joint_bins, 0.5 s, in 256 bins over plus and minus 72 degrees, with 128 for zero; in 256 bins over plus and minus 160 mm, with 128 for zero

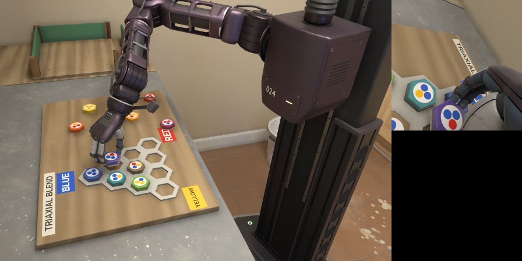R joints 100 56 -120 115 52 -44 60, 501 -174 65, 0 0 -100, 95 31 0, 35, tips 12 15 105, 20 62 106, 5 63 105, -8 35 48, -18 34 44. Torso joints 610. Base. Camera 722 500 632, -47 -67 -57, -83 55 5

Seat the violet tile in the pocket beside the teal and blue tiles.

122 131 129 129 119 127 135 65 128 128 128 128 128 128 128 128 128 128 128 128 128 129 127 129 128 128 128
